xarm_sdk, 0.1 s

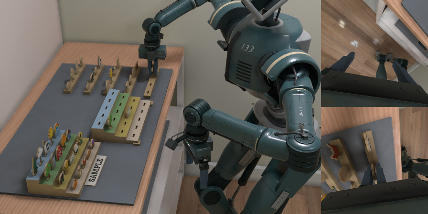R 279 -504 48, 0 -1 -100, -90 43 0, 11. L 369 282 130, 0 0 -100, 0 -100 0, 110. Base. Camera 799 1442 1129, -23 -82 -53, -96 29 -2
right.set_servo_cartesian([278.7, -504.2, 47.8, 180.0, -0.4, -115.4])
right.set_gripper_position(85)
left.set_servo_cartesian([368.9, 282.3, 130.2, 180.0, 0.0, 0.0])
left.set_gripper_position(850)
base.move(0.0, 0.0, 0.0)

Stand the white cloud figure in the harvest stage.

right.set_servo_cartesian([278.9, -504.0, 45.8, 179.8, -0.3, -115.5])
right.set_gripper_position(0)
left.set_servo_cartesian([368.9, 282.3, 130.2, 180.0, 0.0, 0.1])
base.move(-0.1, -0.1, 0.0)
